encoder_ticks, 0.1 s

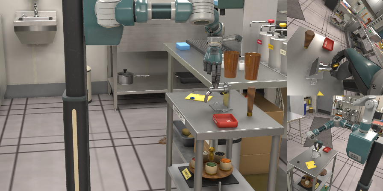R joints 93 6 -114 79 -86 105 -6, 507 -14 130, -1 -1 -100, -22 -98 1, 25, tips 14 27 124, 23 67 126, 6 66 125, -9 40 58, -21 40 53. Torso joints 786. Base. Camera 115 -1923 652, 4 95 -30, 100 -4 1
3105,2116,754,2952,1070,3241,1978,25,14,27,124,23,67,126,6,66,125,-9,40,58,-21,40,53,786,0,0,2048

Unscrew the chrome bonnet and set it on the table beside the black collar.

3148,2144,713,3101,919,3163,1787,10,16,40,121,23,59,124,6,60,123,-10,41,56,-21,41,51,786,0,0,2048
